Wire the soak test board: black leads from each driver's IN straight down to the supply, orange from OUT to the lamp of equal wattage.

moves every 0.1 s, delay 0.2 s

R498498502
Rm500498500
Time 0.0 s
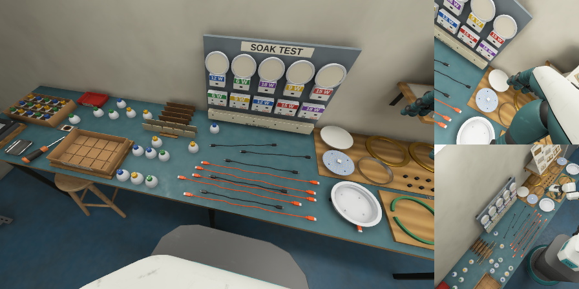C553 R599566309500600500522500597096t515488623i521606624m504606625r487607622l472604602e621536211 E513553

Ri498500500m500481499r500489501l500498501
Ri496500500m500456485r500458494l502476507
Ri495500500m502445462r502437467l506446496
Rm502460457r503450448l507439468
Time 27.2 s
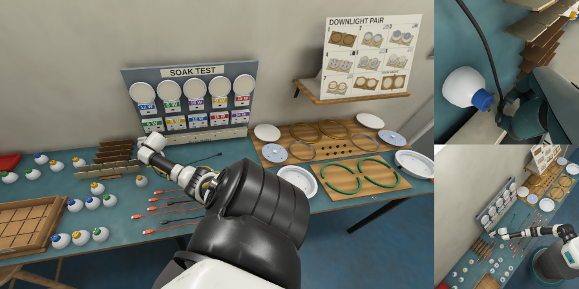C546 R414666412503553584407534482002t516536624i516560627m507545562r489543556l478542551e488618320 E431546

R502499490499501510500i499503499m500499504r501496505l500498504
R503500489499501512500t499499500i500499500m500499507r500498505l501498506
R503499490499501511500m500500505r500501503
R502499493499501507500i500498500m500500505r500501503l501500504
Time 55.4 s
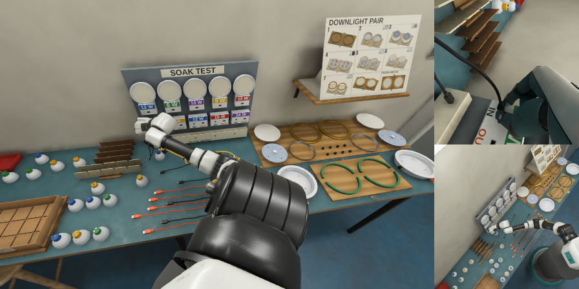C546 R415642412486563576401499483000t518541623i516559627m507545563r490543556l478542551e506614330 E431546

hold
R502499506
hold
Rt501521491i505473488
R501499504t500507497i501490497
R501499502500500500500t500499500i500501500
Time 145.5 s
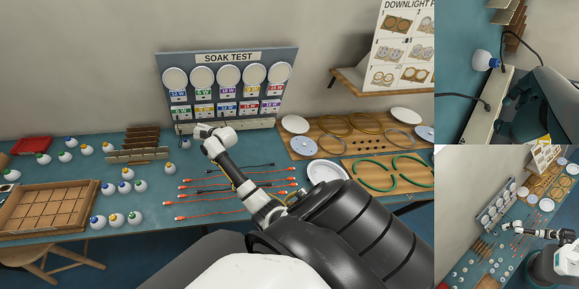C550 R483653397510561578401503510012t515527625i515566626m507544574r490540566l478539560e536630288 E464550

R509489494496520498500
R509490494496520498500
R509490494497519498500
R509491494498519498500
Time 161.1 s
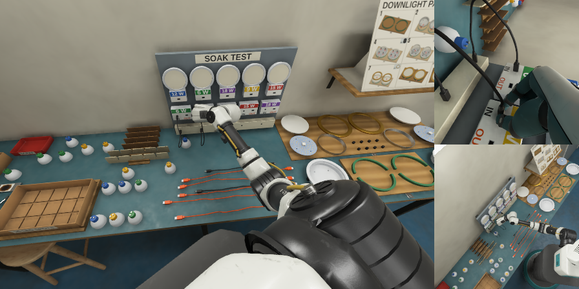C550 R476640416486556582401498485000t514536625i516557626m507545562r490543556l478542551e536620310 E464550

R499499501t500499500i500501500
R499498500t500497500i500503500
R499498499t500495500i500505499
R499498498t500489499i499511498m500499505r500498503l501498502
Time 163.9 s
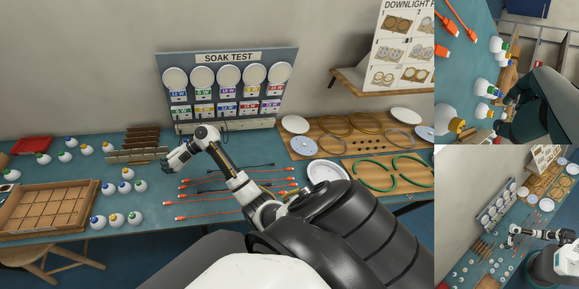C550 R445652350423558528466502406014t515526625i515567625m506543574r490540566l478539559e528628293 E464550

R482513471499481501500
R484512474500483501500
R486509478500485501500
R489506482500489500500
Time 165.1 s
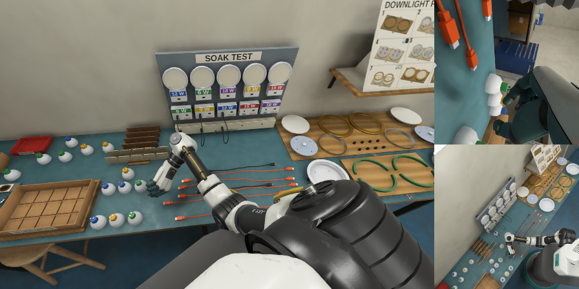C550 R432662329417556492510501401014t515526625i515567625m506543574r490540566l478539559e508626291 E464550

B490482500
B486476500
B483470500
B480466500
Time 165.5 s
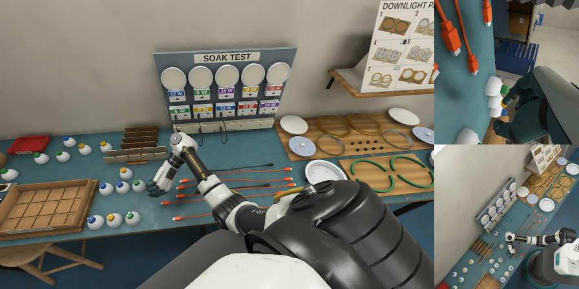C550 R433662329418556492510501400014t515526625i515567625m506543574r490540566l478539559e511626291 E464550

B479463501
B478461501
B478461500
R499499499 B478463500
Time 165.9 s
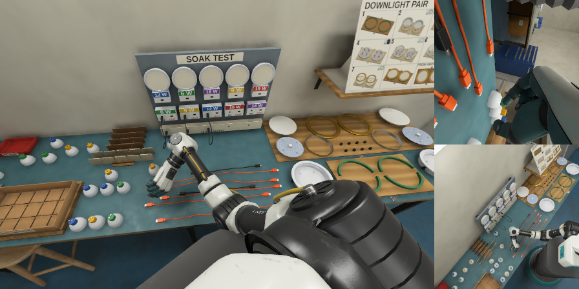C550 R433662329417556492510501400014t515526625i515567625m506543574r490540566l478539559e509626291 E464550

B480466500
B482469500
B485474500
B489481501
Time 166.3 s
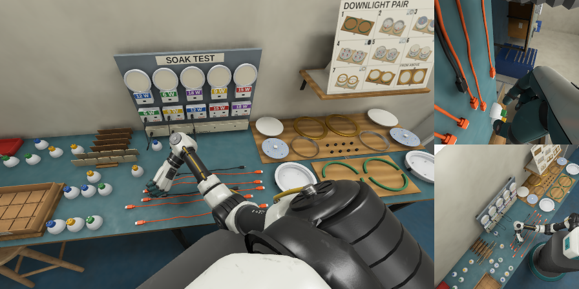C550 R432662329417556492510501400014t515526625i515567625m506543574r490540566l478539559e508626291 E464550

B493488500
hold
hold
hold
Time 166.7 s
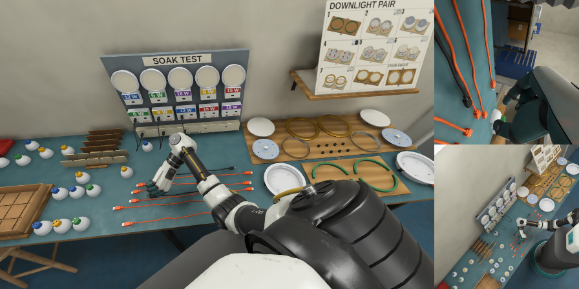C550 R431662329417556492510501400014t515526625i515567625m506543574r490540566l478539559e507626290 E464550

hold
hold
hold
hold
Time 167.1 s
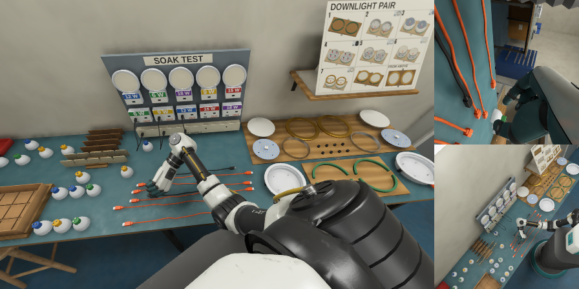C550 R432662329417556492510501400014t515526625i515567625m506543574r490540566l478539559e509626291 E464550

hold
hold
R498499498
R498499498
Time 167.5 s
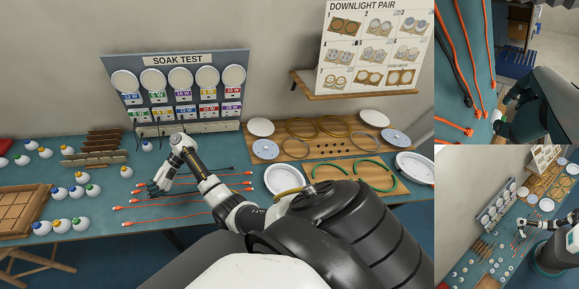C550 R432662329417556492510501400014t515526625i515567625m506543574r490540566l478539559e508626291 E464550

hold
hold
hold
R499509499t500504499i500498499
R498520499t501509498i501492498m500500498r500500499l501500499
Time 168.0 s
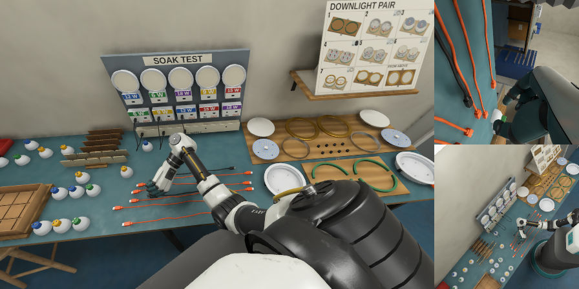C550 R432662329417556492510501400014t515526625i515567625m506543574r490540566l478539559e508626291 E464550

R498527499t500503499i500498500m500501500r500500501l501500500
R499528499t501507498i501494499m500500498r500500499l500500499
R500523499t501512497i502489497m500500497r500500497l500500497
R500516499500500499500t500499500i500500501m500500501r500500501l500500501
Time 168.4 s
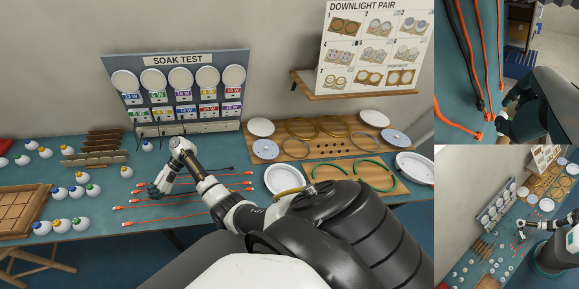C550 R431669329417556492510500401005t515532623i516563624m507543573r490540565l479539559e507625292 E464550

R500508499t500502500i500497500m499500500r500500499l501500500
Rt502509497i501489496m500500497r500501498l500501498
Rt502511497i502490496m500500497r500500497l501500497
Rt501507498i501493498m500500497r500500497l500500498
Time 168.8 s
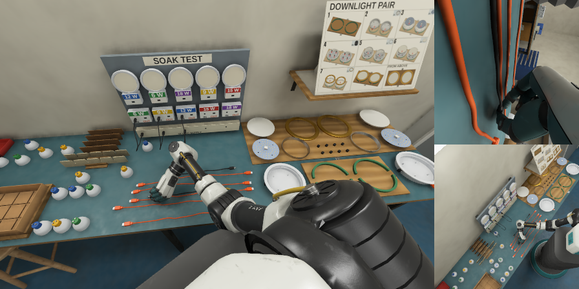C550 R431676329417556492510500401002t515535623i516559624m506543573r490540565l479539559e505624294 E464550

Rt501503500i501497500m500500497r500500497l500500498
R501498499t501501500i500499500l500500498
R500494499t501500500m500500497l500501498
R500495498500501500500t500501500i500499500m500500499r499501499
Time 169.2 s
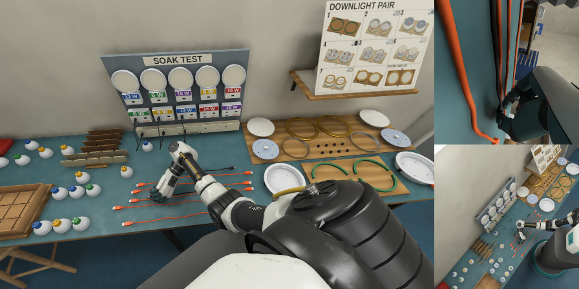C550 R431676329417556492510500401000t515536623i516559624m506544569r490540561l479540555e505624294 E464550

R500497497500502500500t500501500i500500501m500500501r500501501l500500501
R501502498t500501500m500500503r500500502
R500504498m500500503l501499502
R500503499m500500503r500500502l501500502
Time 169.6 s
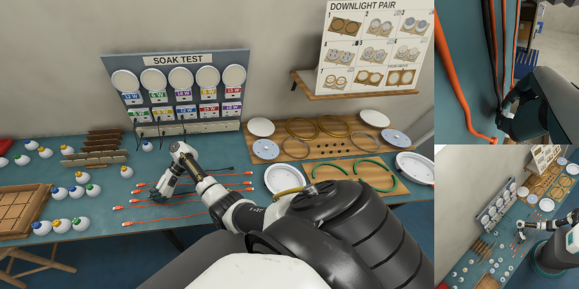C550 R431675328418556493509500400002t515534624i516560625m507544567r490541559l478540554e507625292 E464550

R500503499r500500502
Rm500500502l500500502
Rr500500501
hold
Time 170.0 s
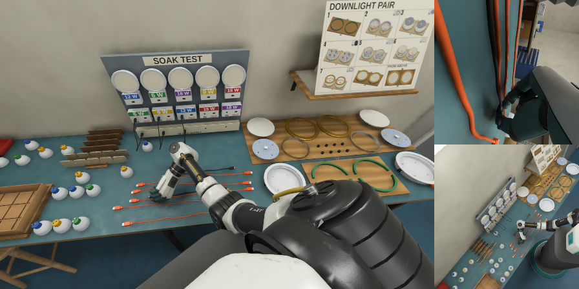C550 R431676329417556493509500400002t515534624i516560625m507544571r490541563l479540556e506625293 E464550

Rr500500501
R499502499
R499498499m500500501
R500495499
R500495499500502500500
R500498498500503500500
R500501498
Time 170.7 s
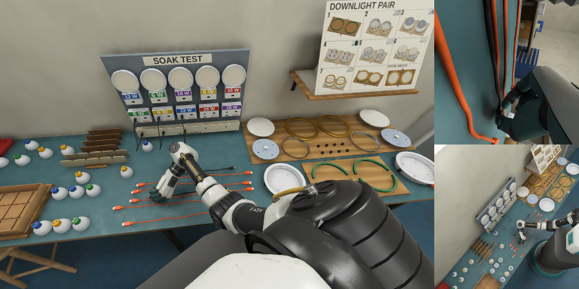C550 R431676328418556493508500400002t515534624i516560626m507543572r490541564l479540558e506625292 E464550

R500503498
R500503499
R500503499
hold
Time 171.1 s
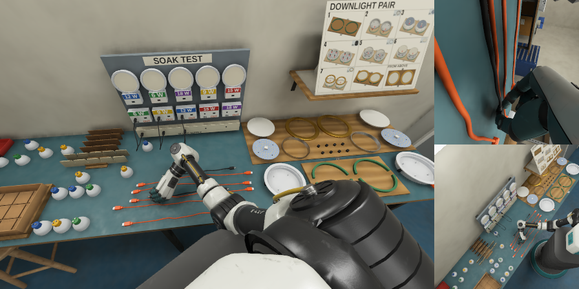C550 R431676328417556495506500400002t515534624i516560625m507543572r490541564l479540558e507625291 E464550

hold
Rt500502500i500498499
Rt501507499i501494498m500500499r500500499
Rt501511497i502490497m500500497r500500497l500500498
Rt501512496i502489496
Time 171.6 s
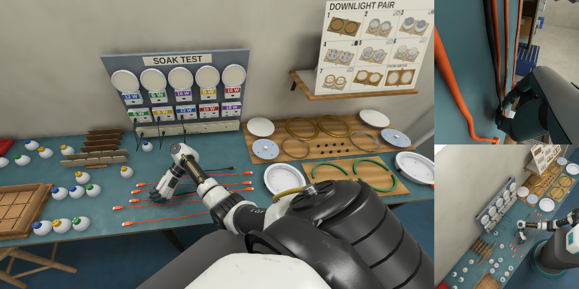C550 R431676329417556495506500400002t515534624i516559625m507544572r490541564l479540558e507625291 E464550

Ri502488496m500500497r500500497l501501498
Rm500500497r500500497l501501498
Rm500500497l501501498
Rm500500497r500501497l500500498
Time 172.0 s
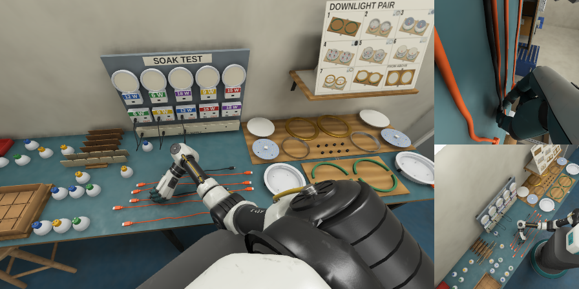C550 R431676329417556495506500400000t515537624i516559625m507544569r490541561l479540556e507625291 E464550

hold
R501501500t501513496i502486495m500500497r499501498l500500498
R503491499t502514495i503485494
R506480500500501500500i503484494m500501498r499501499l500501498
R514470502500504500500t501512496i502487496r500501499
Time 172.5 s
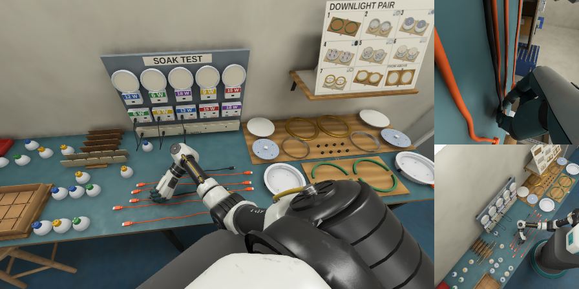C550 R431676329417556495506499400000t515537623i516559625m507544565r490542557l479541553e507625291 E464550

R524465504501508500500t501510496i501489496m500501499r500501499
R531466507501513500500t502512496i502487495
R534468511500516500500t502514495i503485494
R534472515500518499500t502515495
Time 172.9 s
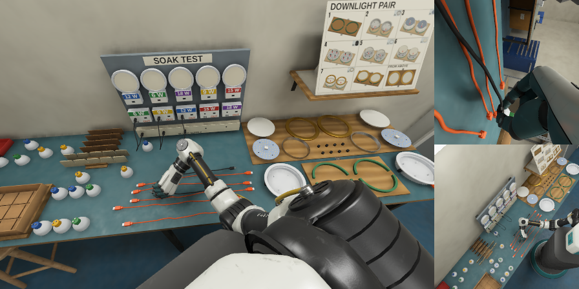C550 R438666330417556501499500400000t515537624i516559625m507545563r490543556l478542551e516629287 E464550

R532475518500518499500
R530480520501518499500
R529483522501519499500
R527486523501518499500
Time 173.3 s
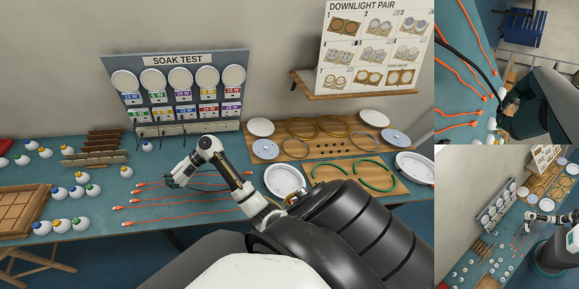C550 R451654337421558521475501403000t515537624i517558625m507545563r490543556l478542551e536631286 E464550

R526489526501518499500
R524492528501518500500t501510497i500490497
R523495530501519500500t501506498i500495498
R521498532501518500500t501508498i500493498
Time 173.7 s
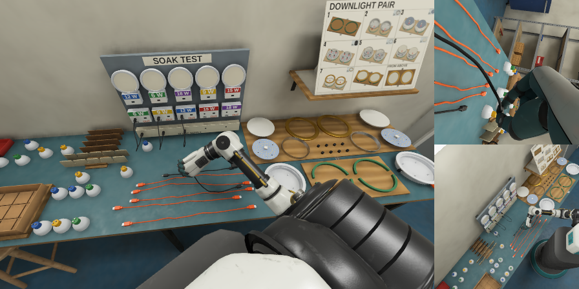C550 R464649348431559542450502413000t515537624i517558625m507545563r490543556l478542551e555626288 E464550

R520500534501518500500t501507498i501493498
R519503536501519500500t501506498i501493498
R517506537501519500500t501507497i501491497
R514509537501519501500t501509497i502490497
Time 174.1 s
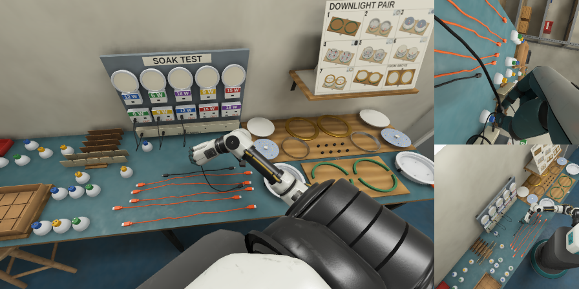C550 R474648362444558559429503429001t515537624i516559625m507545563r490543556l478542551e565621291 E464550

R512510538501519502500t501511496i502488496
R510513538501518502500t501513496i502487496
R507515539501518502500t501515495i502486495
R503518540501518502500t502515495i503485494
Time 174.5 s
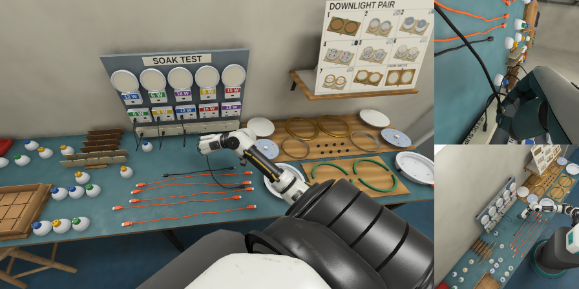C550 R481652379461557572413502452000t515537623i516559625m507545563r490543556l478542551e564621291 E464550

R500519541501518501500
R496519537501515501500
R493517531500512500500
R493513524500508500500
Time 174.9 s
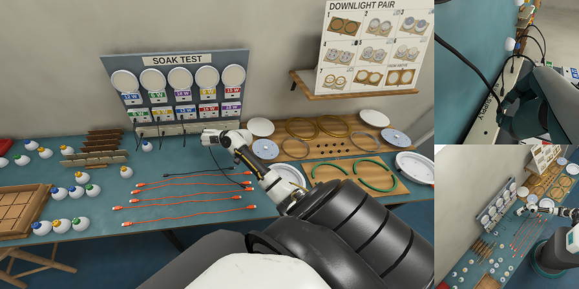C550 R485659397479556581403499476000t515537624i517558625m507545563r490543556l478542551e552624294 E464550

R494508516500504500500
R497503507500502500500
Rt502513496i501488496
Rt502508498i500493498
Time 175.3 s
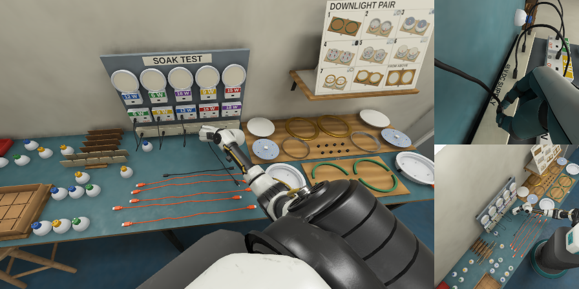C550 R483665408489556582401499488000t515537624i517558625m507545563r490543556l478542551e540624299 E464550

Rt502506498i500495498
R499498499i500494498
Rl500500501
Rt501507498i501493498
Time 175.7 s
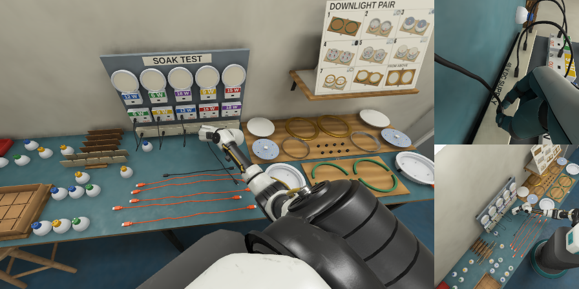C550 R483666409490556582401499489001t515537624i516559625m507545563r490543556l478542551e539624300 E464550

R499496502499500499500
R500494505497500499500
R500495505t501508498l500500499
R499497504
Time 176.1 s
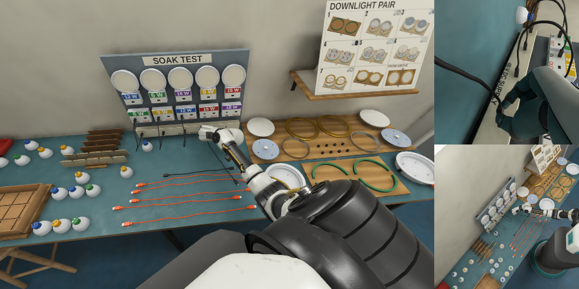C550 R483665409490556582401499489001t516536624i516559625m507545563r490543556l478542551e539624300 E464550

R499499505
R499498506
hold
Rt500509497i501490497l501500500
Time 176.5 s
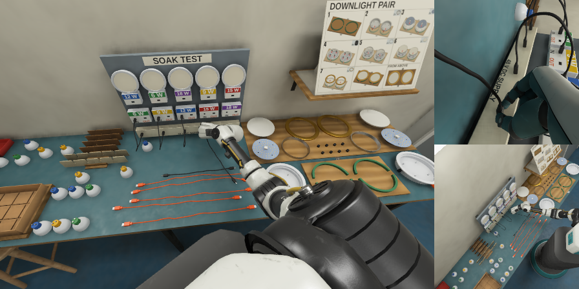C550 R483665412490558581401499489001t516537624i516559625m507545563r490543556l478542551e537623303 E464550

R500498501500501500500t500511496i501488496
Rt500513495i502486495
R499498501500500500500t501515494i503485494
Rt501516494i503483493
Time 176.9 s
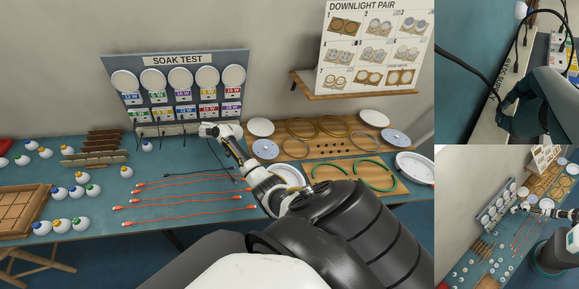C550 R483665413490558581401499489000t516537624i516559625m507545563r490543556l478542551e537622304 E464550

Rt501517493i503482493
hold
R500498501
R501499503
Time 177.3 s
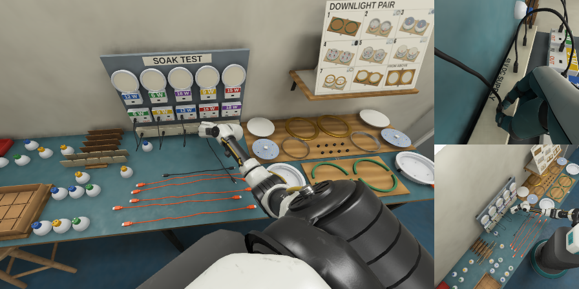C550 R483665413490559580401499489000t516537624i516558625m507545563r490543556l478542551e537622304 E464550

R503499505t500516494i502483493
R502499506
R501499507
hold
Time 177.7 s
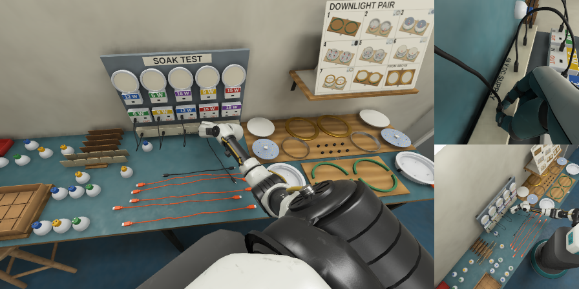C550 R483665414490559580401499489000t516538623i516559625m507545563r490543556l478542551e537622305 E464550

R501498506t500515495i503484494
hold
hold
hold
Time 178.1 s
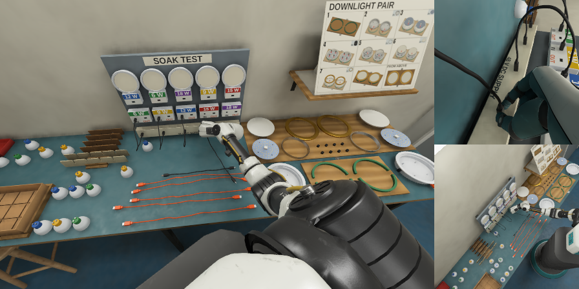C550 R483665414490559580401499489000t516537623i516559625m507545563r490543556l478542551e537621306 E464550

hold
R500499503t500512496i502488496
R500498502t500504499i500496499
R499498501t500499500i500501500
R499498500500500500500t500497500i499503500
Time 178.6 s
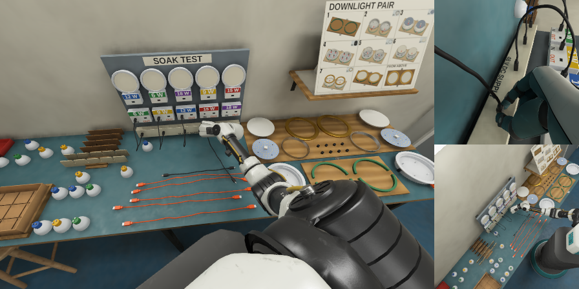C550 R483665414490559580401499489000t516537624i517559625m507545563r490543556l478542551e537621306 E464550

R499498499t500496500i500504500
R499498498
R499499496502500499500t500496500i500501500m500500502r500499501l500499501
R499500494i499501500m500499505r500499502
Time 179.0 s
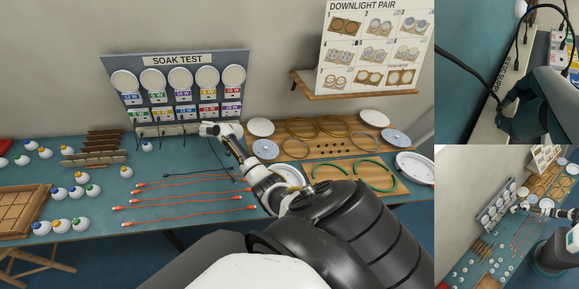C550 R483665414490559580401498489004t516534624i516562625m507545563r490543556l478542551e537621305 E464550

R500501493502500499500t499497500i499501500m500498507r500498506l500499504
R500501494502501499500r500499504
R500500496502501499500i500501500m499498504r500498504l501499506
R499498498501500500500m499499503r500498503
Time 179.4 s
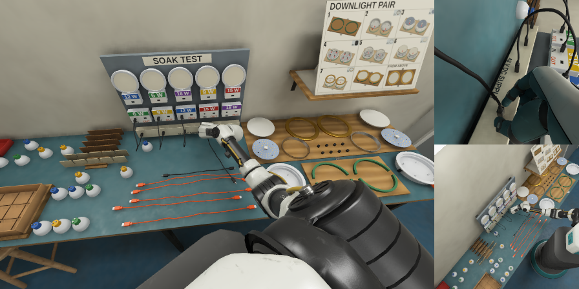C550 R483666412491557581401500489009t516530624i516564625m507544567r490541558l478541552e537623303 E464550

Rm500500502r500499503l501499504
Rm500501502r500500502
R500499499r500500502
Rm500501502r500501501
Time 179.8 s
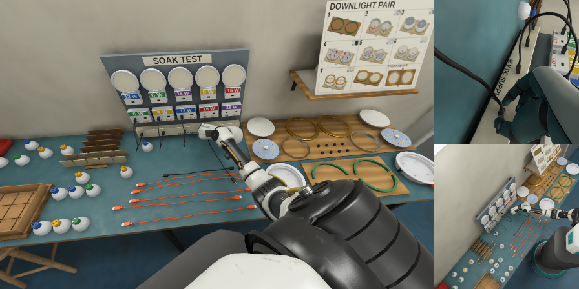C550 R483666412491556582401500489009t515529624i516565625m506542572r490539563l479539558e537623302 E464550

R500499499t500499500r500501501
Rr500501501
hold
hold
Rt500504500i500496500
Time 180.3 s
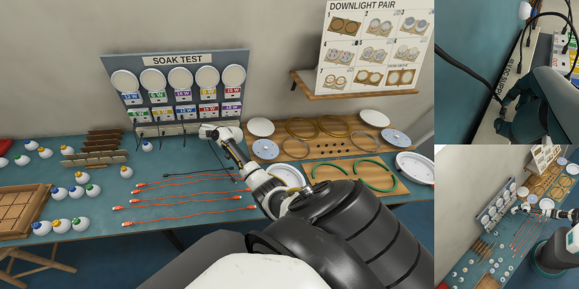C550 R483666412491556582401500489011t515528624i516565625m507543574r490540566l479539559e537623302 E464550

hold
Ri500496500
Rt500503500i500496500
Ri500496500
Rt500503500i500496500
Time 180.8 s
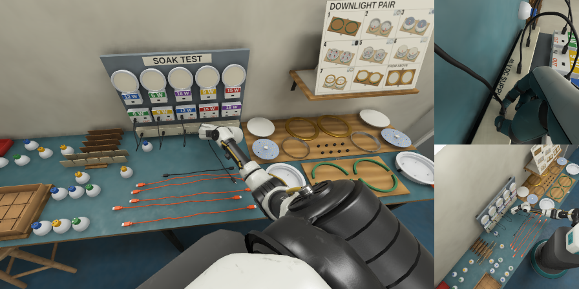C550 R483666412491556582401500489005t515532624i516561625m507543574r490540566l479539559e537623302 E464550

Rt500503500
Rt500499500i500498499
Rt501507498i502491497m500500499r500500499l500500499
Rt502514495i503485494m500500497r500500497l500500497
Rt502519493i503481492l501500497
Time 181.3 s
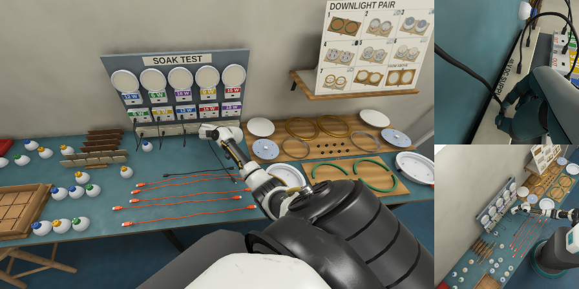C550 R483666412491556582401500489002t515534624i516559626m507543574r490540566l479539559e537623302 E464550

Rm500500497r500500497
Rm500500497r500500497l501501498
Rm500500497l501500498
Rm500500497r500500497l500500498
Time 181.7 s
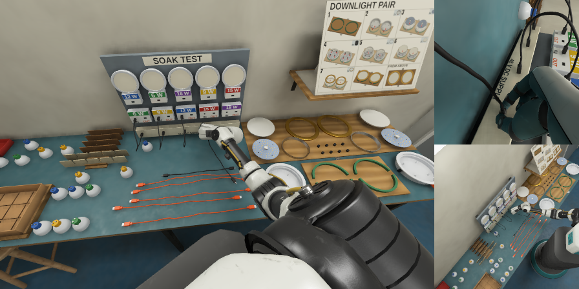C550 R483666412491556582401500489000t515535624i516557625m507544570r490540562l479539556e537623302 E464550

Rm500500497l500500498
Rm500500497r500501497l500500498
Rt504527488i506473487m500500497l500501498
R498497498t505534483i507467481m500500497
R498497499t505534482i507466480m500501498r499501499
R500497502t505535482m500501498r499501499l500501499
